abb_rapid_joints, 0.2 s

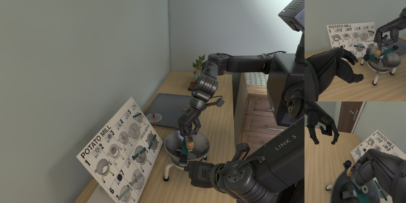R joints 94 -13 -88 78 71 -58 61, 419 291 1041, -17 19 -97, 75 67 0, 0, tips 18 37 67, 15 38 104, 5 37 63, -8 34 56, -19 32 50. L joints 4 132 -51 112 31 43 110, 364 417 1035, 0 -64 -77, -100 0 0, 37, tips 12 -15 104, 20 -64 105, 5 -64 106, -8 -34 56, -18 -32 50. Torso joints 720. Base. Camera 340 841 1498, 33 -82 -47, -94 -33 -7
T_ROB_R: MoveAbsJ [93.8,-13.4,-88.2,77.9,70.9,-58.3,61.0], vmax, fine, tool0;
T_ROB_R: g_MoveTo 0.0;
T_ROB_R: Set_thumb [17.8,37.2,67.3];
T_ROB_R: Set_index [14.9,37.6,103.7];
T_ROB_R: Set_middle [4.9,36.8,62.6];
T_ROB_R: Set_ring [-8.3,33.8,55.7];
T_ROB_R: Set_little [-18.6,32.4,50.2];
T_ROB_L: MoveAbsJ [4.0,132.3,-51.3,112.4,31.2,42.9,109.9], vmax, fine, tool0;
T_ROB_L: g_MoveTo 36.8;
T_ROB_L: Set_thumb [12.4,-14.6,104.4];
T_ROB_L: Set_index [19.6,-63.8,105.1];
T_ROB_L: Set_middle [5.0,-64.2,105.6];
T_ROB_L: Set_ring [-8.0,-33.7,55.5];
T_ROB_L: Set_little [-18.2,-32.4,50.0];
Set_torso [719.5];
Set_base [0.0,0.0,0.0];

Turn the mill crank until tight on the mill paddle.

T_ROB_R: MoveAbsJ [92.7,-14.3,-88.8,74.9,71.1,-57.3,58.7], vmax, fine, tool0;
T_ROB_R: Set_thumb [18.5,37.8,68.0];
T_ROB_R: Set_index [13.9,40.6,104.7];
T_ROB_R: Set_middle [5.0,36.4,62.8];
T_ROB_R: Set_ring [-8.5,34.1,55.4];
T_ROB_R: Set_little [-18.3,32.5,50.5];
T_ROB_L: MoveAbsJ [3.7,132.2,-51.0,112.2,31.2,42.9,110.0], vmax, fine, tool0;
T_ROB_L: g_MoveTo 37.0;
T_ROB_L: Set_thumb [12.1,-14.8,104.4];
T_ROB_L: Set_index [19.5,-63.5,105.8];
T_ROB_L: Set_ring [-8.0,-33.6,55.5];
T_ROB_L: Set_little [-17.9,-32.5,49.4];
Set_base [-0.1,0.1,0.0];
